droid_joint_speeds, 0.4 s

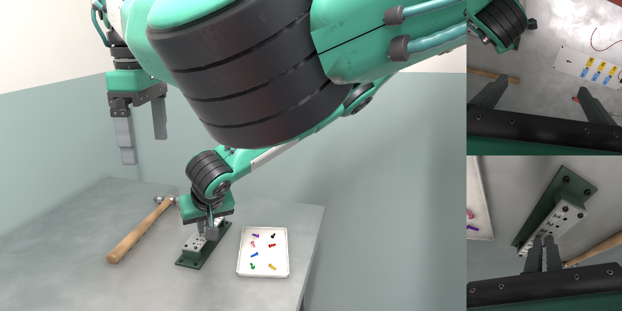R joints 39 15 -66 63 13 -85 110, 632 -194 55, 23 -47 -85, 87 50 -3, 7. L joints 65 8 -68 71 61 -98 56, 660 -6 321, 0 0 -100, 0 100 0, 110. Torso joints 892. Camera 406 511 505, 20 -92 -35, -98 -20 -3

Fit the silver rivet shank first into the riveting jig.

[0.00, 0.00, 0.00, 0.00, -0.01, 0.00, 0.01, 1.00, 0.00, 0.00, 0.00, 0.00, 0.00, 0.00, 0.00, 0.00, 0.000]
